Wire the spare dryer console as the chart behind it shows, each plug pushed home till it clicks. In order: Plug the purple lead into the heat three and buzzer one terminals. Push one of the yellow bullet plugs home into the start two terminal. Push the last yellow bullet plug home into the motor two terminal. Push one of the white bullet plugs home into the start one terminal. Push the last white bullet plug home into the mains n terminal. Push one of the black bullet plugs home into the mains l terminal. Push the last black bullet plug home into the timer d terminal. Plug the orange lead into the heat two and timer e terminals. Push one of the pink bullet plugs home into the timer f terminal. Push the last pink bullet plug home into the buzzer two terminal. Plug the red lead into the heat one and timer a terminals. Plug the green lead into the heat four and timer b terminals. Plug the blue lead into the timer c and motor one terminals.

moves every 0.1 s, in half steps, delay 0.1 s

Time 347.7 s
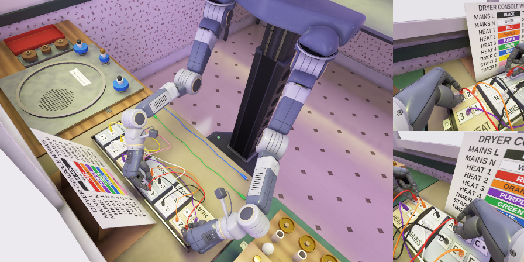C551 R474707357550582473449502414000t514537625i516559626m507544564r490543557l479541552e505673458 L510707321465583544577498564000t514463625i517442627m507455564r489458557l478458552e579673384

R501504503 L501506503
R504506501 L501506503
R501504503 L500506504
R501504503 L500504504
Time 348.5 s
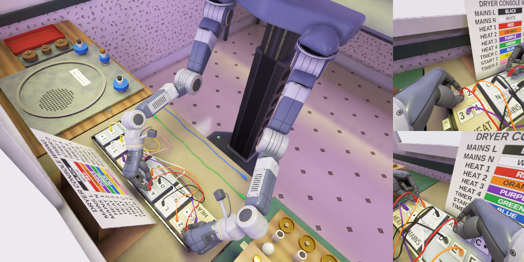C551 R474709358551581471449501414000t514537625i516559626m507544564r490543557l479541552e505674459 L510709321465583544577498564000t515463625i517442627m507455564r489458557l478458552e579673384

Rt501513495i502487495 L500506504t503484495i502515495r500499499l500500499
R502508505t501515495i502486495m500501499 L499506504t502483494i502516494
Rt501517494i503484494 L499506504501500498500t502482494i503518494
Ri503483494r499501499 Li503519493
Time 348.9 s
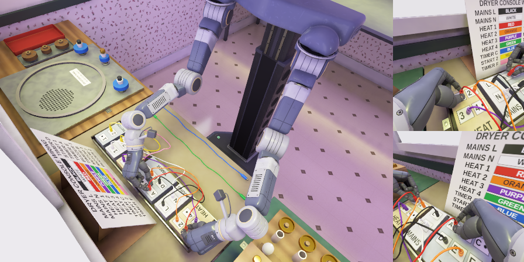C551 R474709358551581471449501414000t515537624i516558626m507545563r490542556l478541551e504674459 L510709321465583544577498564000t516462625i516441627m507455563r490457557l478458551e579673384

hold
hold
R504508501 L503506503
R504512501
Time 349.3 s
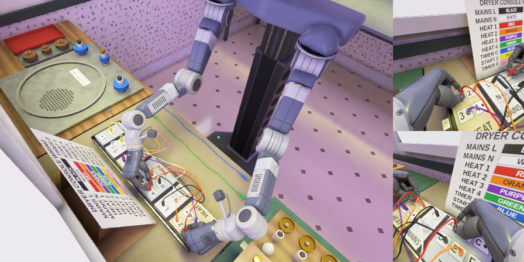C551 R474709358551581471449501414000t515537624i516558626m507545563r490543556l478541551e505674459 L510710321465583544577498564000t516462625i517442627m507455563r490457556l478458551e579673384

hold
R503512503 L502508505
Lt500483493
hold
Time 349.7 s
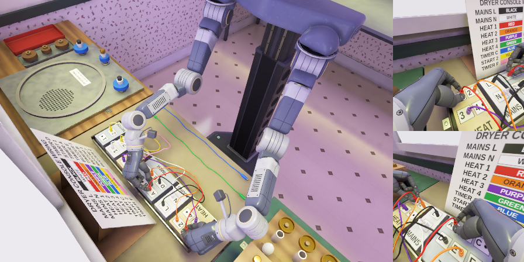C551 R474710357551581470449501414000t515537625i516558626m507545563r490543556l478541551e504674459 L510710321465583544577498564000t516462625i517441627m507455563r490457556l478458551e579673384

hold
R506514502 L501506503t501482493i503520492
L501504503
R505516504502500501500
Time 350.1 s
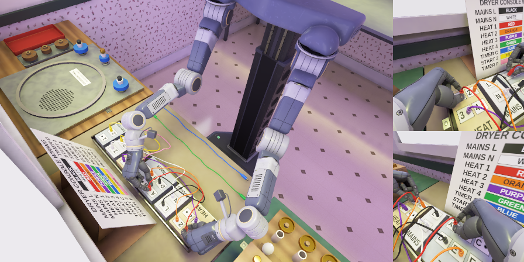C551 R474710357551580470449501414000t515537625i516557626m507545563r490543556l478541551e504674459 L510710321465583544577498564000t516462624i518442627m507455563r490457556l478458551e579673384

Ri503483493 L500500504i499520492
Rt500517494
Lt503482494
L499502502
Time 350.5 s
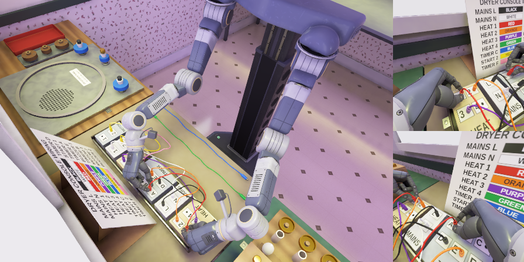C551 R474710357551581470449500414000t515537625i517557626m507545563r490543556l478541551e505674459 L510710321466583545577498564000t513461624i518442627m507455563r490457556l478458551e579673384

hold
L499500502
hold
Lt505481493
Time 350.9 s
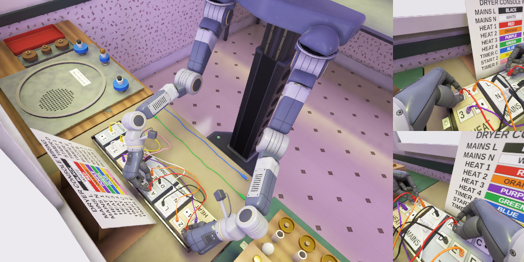C551 R474710357551581470449500414000t515537625i518557626m507545563r490543556l478541551e505674459 L510710321466583545577498564000t513462625i517442627m507455563r490457556l478458551e579673384

hold
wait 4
Ri501484494 Lt506482493i502518493
R505510504t500508498i500493498 Lt503491497i501509497
R505506504t500499500i501500500 L502502501t500501500i501500500
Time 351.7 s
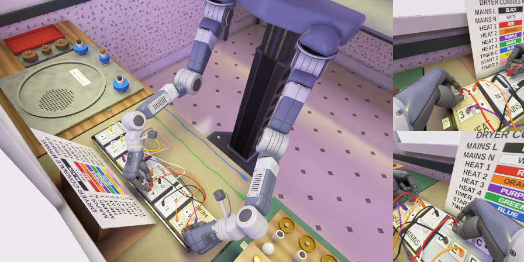C551 R474710357551581470449500414000t515537625i517557626m507545563r490543556l478541551e505674459 L510710321466583545577498564000t514462625i517442627m507455563r490457556l478458551e579673384

R503504503t501498500i501501500 Lt499502500i500499500
R504502501t500497500i500502500 L501500503t500503500i500497500
R504494501t500497500i499503500 L500496504t500504500i499497500
R503486503t500495500i499505500m500499503r500498502l500499502 L499488504t501507500i499494499m500501503r500501502l500501502
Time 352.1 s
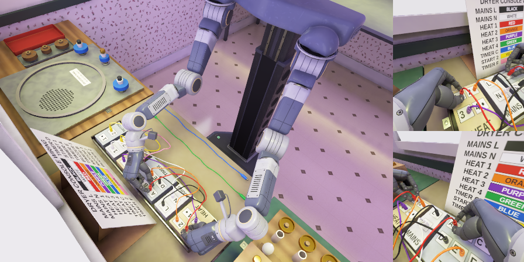C551 R474711357551581471449501414003t515534625i518559626m507545563r490543556l478541551e505674459 L510710321466583545577497564003t513465625i517439627m507455563r490457556l478458551e579673384

R500482504i499503499m500498507r500499504l500499503 L498482506t501505500i499497499m500501507r500501503l501502503
R499480504i499502499m499498507r500498507l501497504 L498480506i499499499m500501504r500502506l501502505
R499484502t500500499i499500500m499499507l501499505 L496486505m499500506r500501504l500501503
R499488502i499500500m500500502r500500504 L497490503m499500505r500499504l500500502
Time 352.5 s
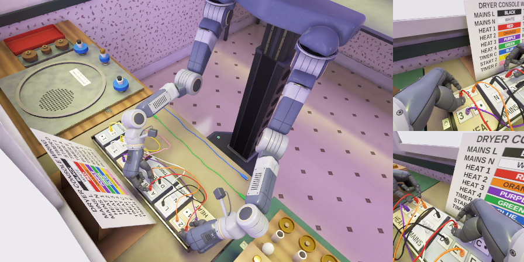C551 R474707357551581471449501414008t515530625i516563625m507543569r490541561l478539555e505674459 L510707321466583545577498564009t514470625i516436626m507456568r490459561l478460555e579673384

Ri499500500m500500502r500500502l500500503 Lt501500500r500500502l500500502
Rm500500502r500500502 L501496503r500500502
Rl500500502 Lm500500502
Rm500500502r500500502 Lm500500501r500500502l501500502
Rt500503500i500496500m500501502r500499501 Lt500495500i500505500r500501502l501500502
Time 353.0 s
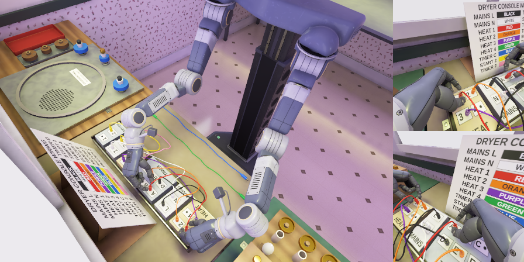C551 R474706357551581471449501414007t515531624i515563625m506543573r490541565l478539559e505674459 L509706321466583545577498564009t515470625i516436626m506457574r490458564l478460557e579673384

R506500502r500499501 L503500503t500494500i500506500
R508500501i500495500l501500500 Li500506500
R506500502t500503500i501495500 L502500505t500495500i501506500
Rt500503500i501495500 Lt500495500i501506500
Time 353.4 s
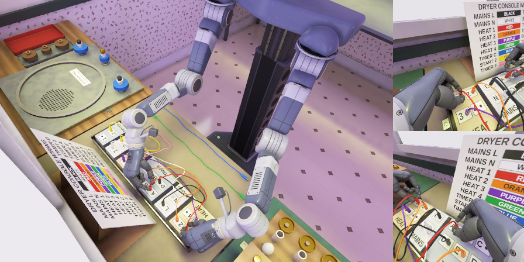C551 R475706357551581471449501414003t515534624i516559625m506544575r490540566l478539559e505674459 L510706321466583545577498564000t515465625i516442626m506457574r490459566l479461559e579673384

Ri501495500 Lt500495500i501506500
Rt499503500i500495500 L499500502t500498499i500503499
R501500503t500503501i500499500 Lt500492497i501510497m500500499r500500499
R501502503t500501500i500497499 Lt501487495i502514495m500500497r500500497l500500497
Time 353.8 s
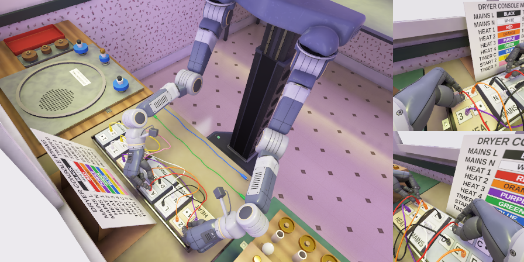C551 R475706357551581471449501414000t515536624i516555626m506544575r490540566l479539559e505674459 L510707322466583545577498564000t515463625i516445626m506457574r490459566l479461559e579673384

Rt500507498i501492497m500500498r500500499l500500499 Lt501484495i503515495
Rt501511496i502487496m500500497r500500497l500500497 Lm500500497r500500497l501500497
Rt501512496i502487496l501500497 Lm500500497r500500497l501499498
Rt501512496i502487495m500500497r500500497 Lm500500497l501499498
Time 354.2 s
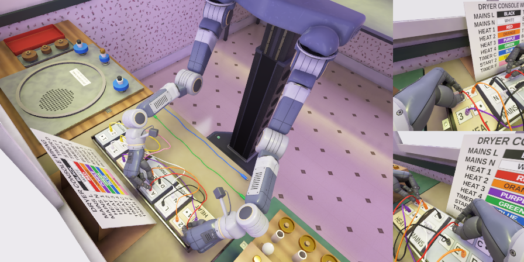C551 R475707357551581471449501414000t515537624i516553626m506544572r490540564l479539558e505674459 L510707321466583545577498564000t515461625i518446626m506456571r490459563l479460556e579673384

Rm500500497r500500497l501501498 Lm500500497r500500497l500500498
R495502502i502487495m500500497l500500498 L499502502m500500497l500500498
R493504501m500500497r500500497l500500498 L498504499m500500497r500499497l500500498
R495510502m500500497r500501497l500500498 L499508502
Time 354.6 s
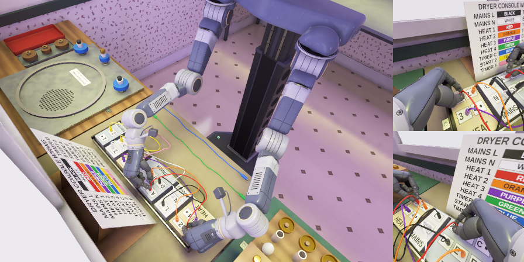C551 R474707357551581471449501414000t515536624i516553626m506544569r490540561l479540555e505674459 L510707321466583545577498564000t516461625i518446626m506456567r490460559l479460554e579673384

R499516502 L501514503m500500497r500499498l500499498
R501522503m500500497r500501497l500501498 L501520503
R503528503 L501526503m500499498r500499498
R503532503 L500526504
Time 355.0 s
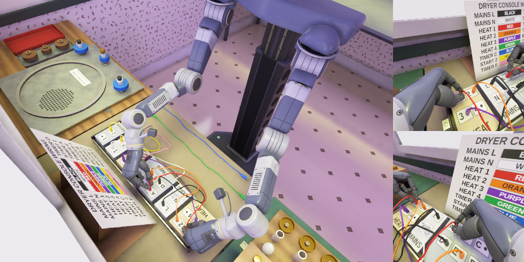C551 R474707357551581470449500414000t516536625i517552625m506544566r490541558l478540553e504673458 L510708321465583544577498564000t516461625i518446627m506456564r490459557l478459552e579672384

R505536504m500501498r500501499l500501499 L500526504
hold
hold
R505524504504498500500m500500499r500501499l500501499 L501518503501500498500
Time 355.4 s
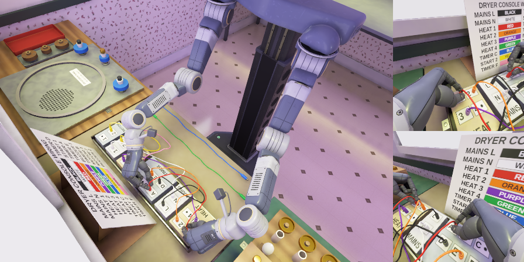C551 R473708357551580469449499414000t517536625i517552625m506545563r490542557l478541552e504673458 L510708321464582544577499564000t517461625i519446626m506455563r490458556l478459551e579672384

R503510503502500501500 L502512505
R503502503500500500500 L500506504500500500500
R504496501r499501500 L500502504t499486495r500499500
R502496501500500500500t499508497i501493497m500500502r500500502l501499502 L500500504t499491497i500510496m500500502r500500501l500500501
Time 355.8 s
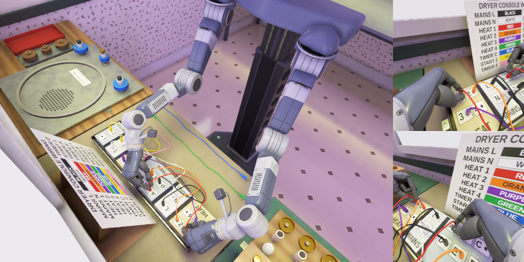C551 R473708357551580469449499414000t517536625i516552626m506545563r490542556l478542551e505674459 L510708321464582544577499564000t517461625i518446626m506455563r490458556l478459551e579673384

Rt499501499i500503499m500500504r500498506l500499503 Lt499501499i499500499m500501507r500501503l500501503
Rt499495500i499510500m500497508r500498505l501498507 L503502503t499507499i498492499m500502508r500502508l500501505
Rt499495500i499511500m500499509r500498507l500499504 L503502503t499508499i497491499m500500506r500501505
Rt499495500i499510500 Lt499508500i498490499m500500506
